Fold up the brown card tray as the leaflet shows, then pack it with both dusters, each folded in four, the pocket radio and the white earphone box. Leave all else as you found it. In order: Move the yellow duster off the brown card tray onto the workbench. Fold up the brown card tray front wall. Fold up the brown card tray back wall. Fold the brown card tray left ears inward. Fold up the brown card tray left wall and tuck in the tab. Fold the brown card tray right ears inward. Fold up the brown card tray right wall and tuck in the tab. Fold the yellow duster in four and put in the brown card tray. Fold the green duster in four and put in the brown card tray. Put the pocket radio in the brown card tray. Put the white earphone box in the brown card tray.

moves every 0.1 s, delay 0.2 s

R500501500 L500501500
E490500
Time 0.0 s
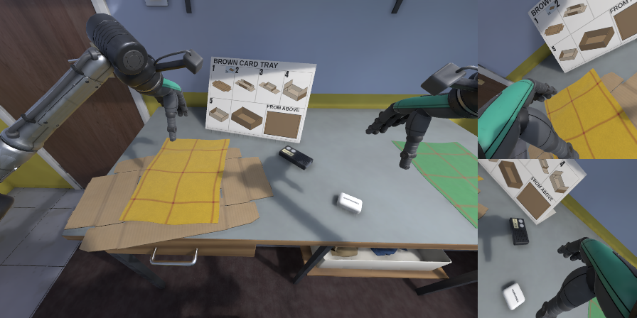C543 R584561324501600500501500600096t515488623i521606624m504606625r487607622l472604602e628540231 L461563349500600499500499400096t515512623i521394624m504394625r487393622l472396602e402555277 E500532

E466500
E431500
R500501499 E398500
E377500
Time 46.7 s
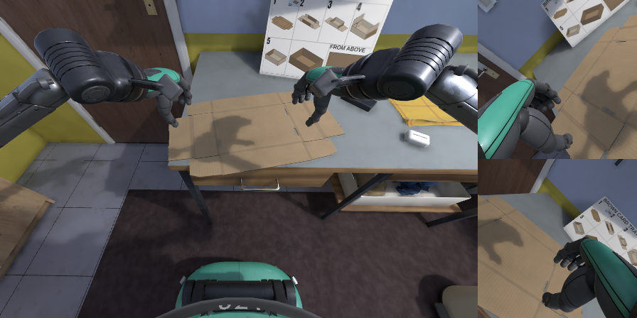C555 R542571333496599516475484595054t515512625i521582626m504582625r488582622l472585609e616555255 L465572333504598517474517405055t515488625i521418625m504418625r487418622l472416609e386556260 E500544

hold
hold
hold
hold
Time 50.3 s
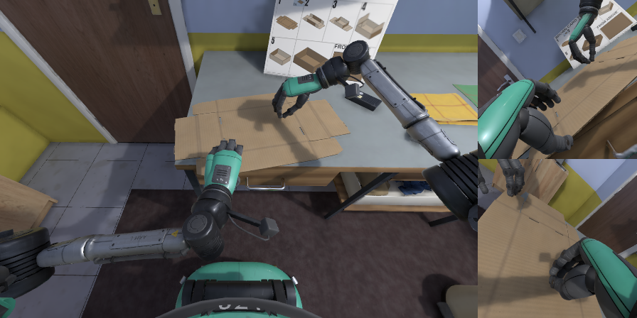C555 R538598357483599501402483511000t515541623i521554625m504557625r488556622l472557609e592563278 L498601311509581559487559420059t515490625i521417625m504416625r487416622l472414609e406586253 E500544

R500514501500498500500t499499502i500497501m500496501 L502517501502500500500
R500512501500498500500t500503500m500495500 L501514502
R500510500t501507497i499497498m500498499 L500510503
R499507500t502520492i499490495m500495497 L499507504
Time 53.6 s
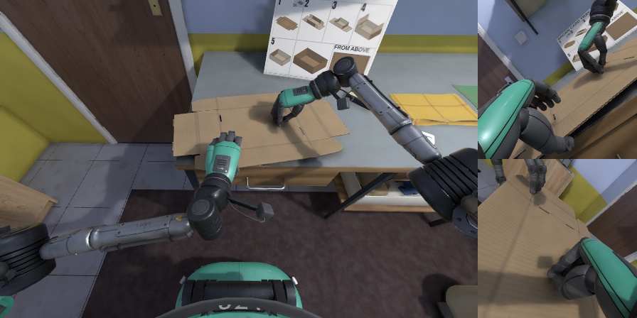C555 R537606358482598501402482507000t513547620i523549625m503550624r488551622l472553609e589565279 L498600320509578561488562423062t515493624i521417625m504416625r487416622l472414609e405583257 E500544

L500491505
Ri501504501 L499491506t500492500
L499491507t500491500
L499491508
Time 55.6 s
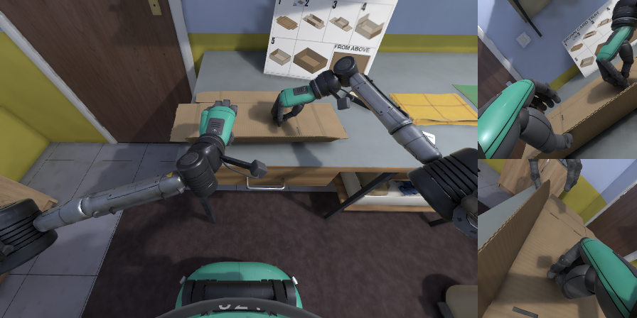C555 R538606358482598501402482507000t513554616i523549625m503551625r488550622l472553609e589565279 L495588336509579561487562422055t516487625i521417625m504416625r487416622l472414609e405578264 E500544

Ri501503500 L498504510t499506500
Rt496488506i502504500 L498504508t498509500
Ri502504499 L499503505
L500502503t499505500
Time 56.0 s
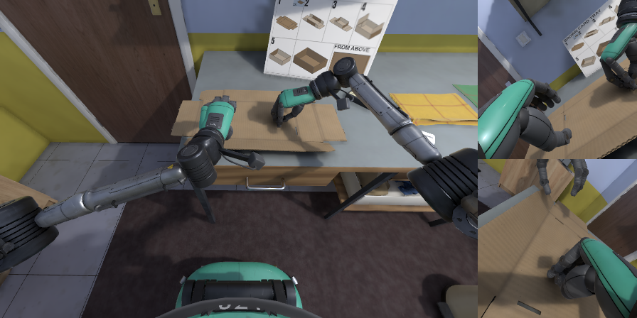C555 R538607358482598501402482507000t513554616i523548625m503551625r488550622l472553609e589565279 L494588340509579561488562422052t516484624i521417625m504416625r487416622l472414609e405577265 E500544

Ri501504499
Rt495488505
Ri502504502 L500502500
Ri502504502
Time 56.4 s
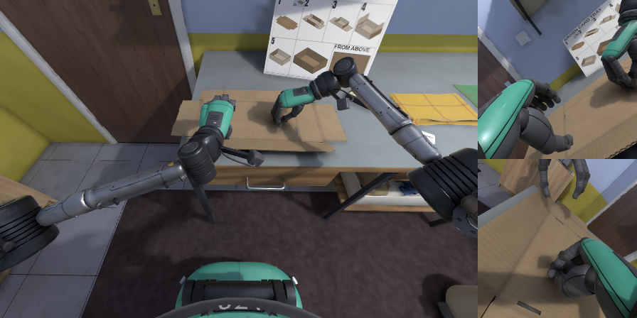C555 R538607358482598501402482507000t514554617i524549623m503551625r488550622l472553609e589565279 L494589341509579561488562422059t515490624i521417625m504416625r487416622l472414609e405577265 E500544

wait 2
R501504499 L499501499
R501502499 L498501498
R501500499t494487504i500502500m500501500r500502500l500502500 L496500496500501500500
R500498499t494482505i501505500m500505500r500506500l500505500 L493500495
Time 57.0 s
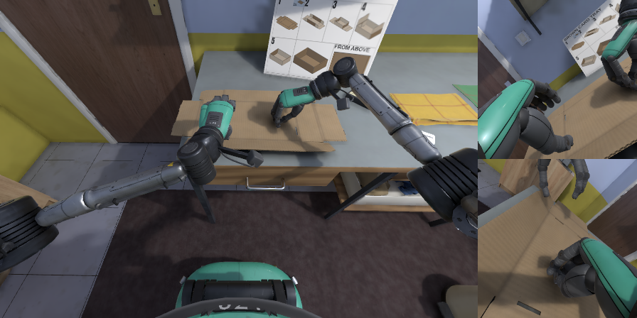C555 R538607357482598501402482507000t514553618i526553625m503551625r488550622l472553609e589565279 L493589340510579561488562422059t515490624i521417625m504416625r487416622l472414609e405577264 E500544

R500495500t494478505i500510501m500509501r500508500l500509500 L492500493500502500500
R499493500i499507501m500507501r500507500l500506500 L492500492
R498494501500500499500t500490501i498507500m500507500r500507500l500506500 L493501492500502500500
R497496501t502496501i498503500r500505500l500505500 L494501492e490493496
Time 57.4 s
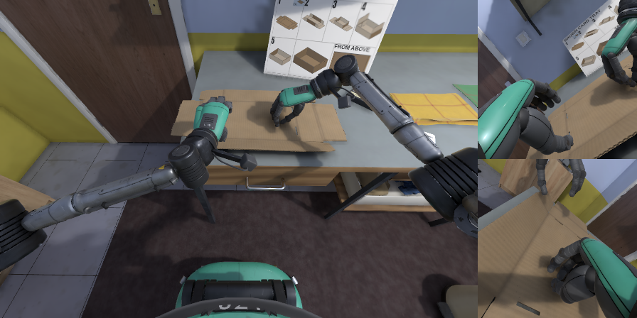C555 R538605357482598500402483507012t509533623i526561626m503558626r488558622l472560609e589564279 L490588338511579561486562423059t515490624i521417625m504416625r487416622l472414609e401576262 E500544

R495497502500501499500t503496501i498505500m500506500r500506500l500507500 L497502493500502500500
R494498502500501498500t503497500r500505500 L498502493500502500500
R494499502t502497500i498504500m501505500r500505500l500505500 L499504493500502500500
R494499502500500498500t502498500 L499503493500502500500t500499500r500501500l500501500
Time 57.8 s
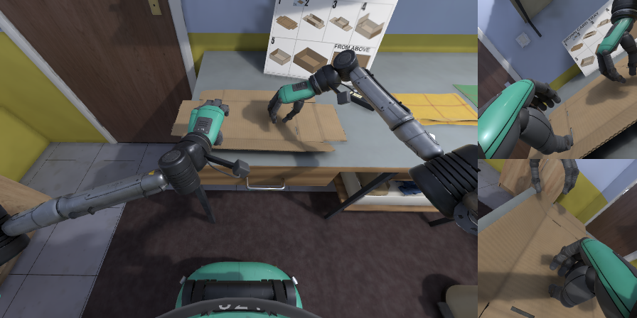C555 R536603358485599500402485508023t511527624i523566626m503564626r488565622l472567609e589564280 L489588335512579560484562423059t515490624i521417625m504416625r487416622l472414609e397574260 E500544

R494499503500501498500t502496501i499504500m500505500r500504500l500505500 L500503493500502500500
R494498503 L500503493500502500500i500501500
R494499502500501499500t501495500i499505500m500505500r500505500l500505500 L499504493500502500500m500501500
R494499502500501498500t501498500i499502500m500502500r500503500l500502500 L499503493500502500500
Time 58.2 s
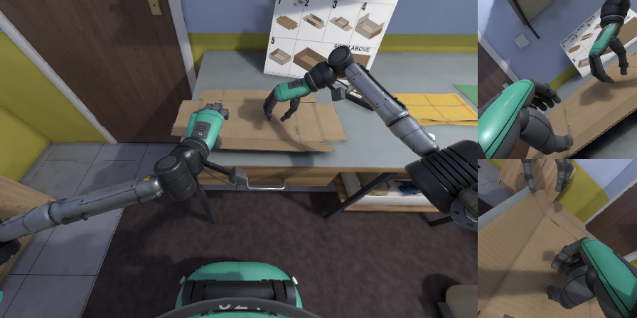C555 R534602359487599500401487508031t514524624i522570625m504569625r488569622l472572610e587563281 L489589332514579560482562424058t515490624i521417625m504416625r487416622l472415609e395573258 E500544

R493499502500501498500t501495500i499505500m500505500r500505500l500505500 L500503492500502500500
R493499503500501498500t501499500i500501500m500502500r500502500l500502500 L500503493500502500500r500501500
R494499503t501495500i500505500m500505500r500505500l500506500e497494505 L499503493500502500500t500499500
R494499503500501498500t500498500i500501500m500502500r500502500l500502500 L499503493500502500500
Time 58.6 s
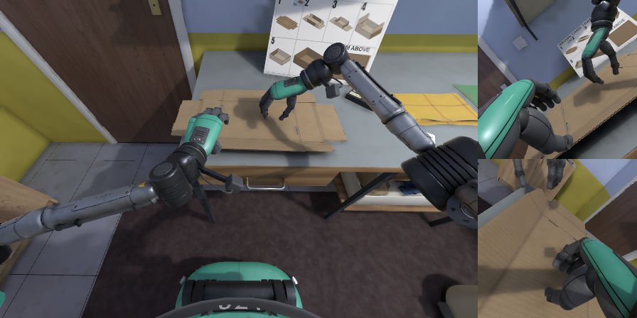C555 R531601360490599500401490510039t515520624i521574626m504574626r488574622l472576610e585562283 L488590329516579560479562424057t515490624i521418625m504417625r487416622l472415609e394573256 E500544

R495499502t500494500i500506500m500506500r500506500l500506500 L500503493500502500500
R494499502500500498500t500498500i500501500m500502500r500502500l500501500 L500504493499502500500l500501500
R494499502t500494500i500506500m500506500r500507500l500506500 L499504494500502500500t500499500m500501500
R494500501500500498500t500498500i500502500m500501500r500502500l501501500 L499505496
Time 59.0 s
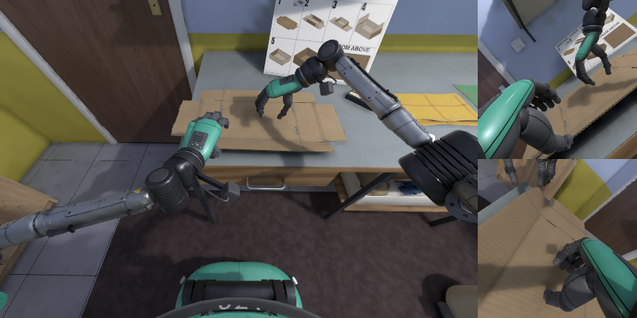C555 R529601362492600500401492511048t515515624i521578626m504579626r488579622l472581610e584560284 L488591326518579559477562425057t515489624i521418625m504417625r487417622l472415609e392572254 E500544

R495501501t500493500i500507500m500506500r500506500l501504500 L500505498500501500500
R495502501500501499500t500498500i500502500m500501500r500501500l500501499 L501506499
R495502500500501499500t500494500i500506500m500507500r500506500l500507499 L500507500
R495503500500500498500t500498500i500501500m500502500r500502500l500503500 L500508500
